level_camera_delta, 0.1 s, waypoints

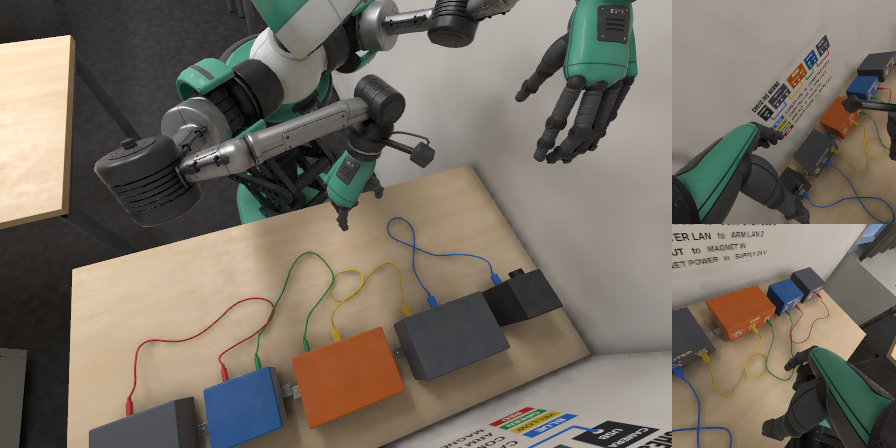R 80 524 289, 33 94 6, -71 29 -65, 54, tips 15 0 124, 15 94 126, 6 44 74, -10 40 66, -21 39 60. L 289 296 309, -1 100 -8, 6 8 100, 96, tips 15 12 123, 21 -106 124, 4 -106 125, -13 -107 122, -28 -104 102. Base. Camera 1516, 5 90 44, 100 -6 0

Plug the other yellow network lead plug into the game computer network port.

R498498502499499502499t500500500i500500500m500500500r500500500l500500500 L501501500500498500500 B500500500
